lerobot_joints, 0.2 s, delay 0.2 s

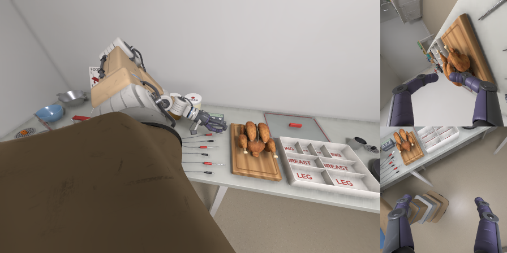R joints 18 116 19 141 -53 35 -129, 285 -292 413, 36 38 -85, 48 -86 -18, 126, tips 0 -74 146, 0 74 147. L joints 25 97 -83 108 25 24 42, 355 416 188, 71 -57 -41, -3 56 -83, 19, tips 0 19 130, 0 -17 131. Torso joints 653. Base. Head 67 45. Camera 44 76 645, 28 65 -70, 92 -39 0
{"right_j1.pos": 18.4, "right_j2.pos": 115.5, "right_j3.pos": 19.4, "right_j4.pos": 141.4, "right_j5.pos": -53.1, "right_j6.pos": 35.3, "right_j7.pos": -129.4, "right_grip.pos": 100, "right_thumb_x.pos": 0.0, "right_thumb_y.pos": -74.4, "right_thumb_z.pos": 146.1, "right_index_x.pos": 0.0, "right_index_y.pos": 73.6, "right_index_z.pos": 146.7, "left_j1.pos": 25.0, "left_j2.pos": 96.5, "left_j3.pos": -82.7, "left_j4.pos": 107.7, "left_j5.pos": 25.4, "left_j6.pos": 24.2, "left_j7.pos": 41.7, "left_grip.pos": 15, "left_thumb_x.pos": 0.0, "left_thumb_y.pos": 18.5, "left_thumb_z.pos": 130.2, "left_index_x.pos": 0.0, "left_index_y.pos": -17.2, "left_index_z.pos": 130.5, "t1.pos": 652.8, "forward.pos": 0.0, "left.pos": 0.0, "turn_left.pos": 0.0, "pan.pos": 67.1, "tilt.pos": 44.7}

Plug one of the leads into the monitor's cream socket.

{"right_j1.pos": 18.4, "right_j2.pos": 115.5, "right_j3.pos": 19.4, "right_j4.pos": 141.4, "right_j5.pos": -53.1, "right_j6.pos": 35.3, "right_j7.pos": -129.4, "right_grip.pos": 100, "right_thumb_x.pos": 0.0, "right_thumb_y.pos": -74.4, "right_thumb_z.pos": 146.1, "right_index_x.pos": 0.0, "right_index_y.pos": 73.6, "right_index_z.pos": 146.8, "left_j1.pos": 24.5, "left_j2.pos": 96.6, "left_j3.pos": -85.3, "left_j4.pos": 106.2, "left_j5.pos": 25.3, "left_j6.pos": 19.1, "left_j7.pos": 74.4, "left_grip.pos": 15, "left_thumb_x.pos": 0.0, "left_thumb_y.pos": 18.4, "left_thumb_z.pos": 129.6, "left_index_x.pos": 0.0, "left_index_y.pos": -18.0, "left_index_z.pos": 130.9, "t1.pos": 652.8, "forward.pos": 0.1, "left.pos": -0.1, "turn_left.pos": 0.0, "pan.pos": 67.0, "tilt.pos": 44.7}
